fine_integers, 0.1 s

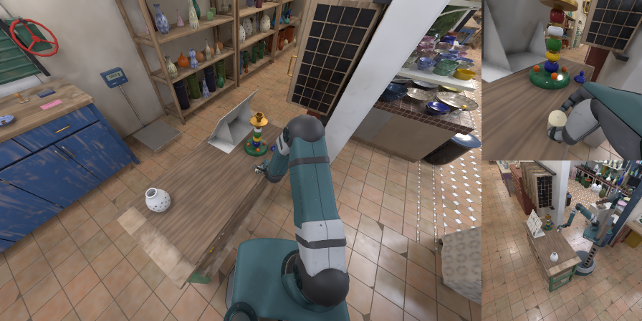R 590 139 44, 19 46 -87, 92 -38 0, 19, tips 15 22 124, 15 68 125, 7 43 71. Base. Head 7 52. Camera 15 182 847, 61 7 -79, 12 -99 0
59028,13945,4440,-23138,-15520,-6219,1860,1520,2199,12426,1501,6777,12531,659,4340,7110,0,0,0,1186,9030

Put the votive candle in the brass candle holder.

59041,13934,4439,-23128,-15525,-6224,407,1629,3270,12240,1714,5669,12326,657,4339,6880,-1,0,1,1179,9029
